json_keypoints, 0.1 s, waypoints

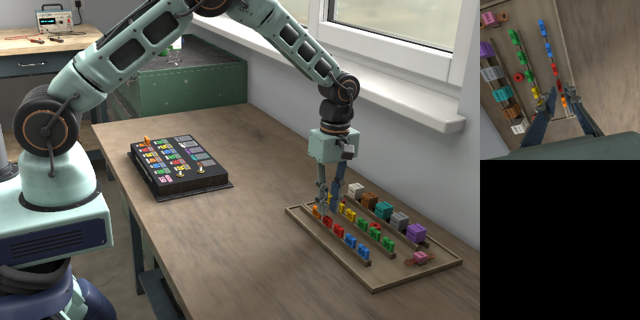R 593 -78 79, 0 -1 -100, -100 1 0, 21. Base. Camera -14 -897 645, 38 83 -41, 91 -42 0
{"arm": {"points": [593.8, -76.7, 198.9, 613.7, -77.9, 78.9, 573.0, -77.6, 79.0]}, "base": [0.0, 0.0, 0.000]}

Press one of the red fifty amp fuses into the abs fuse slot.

{"arm": {"points": [593.6, -75.7, 198.9, 613.4, -77.3, 78.9, 572.7, -76.8, 79.0]}, "base": [0.2, 0.5, 0.000]}
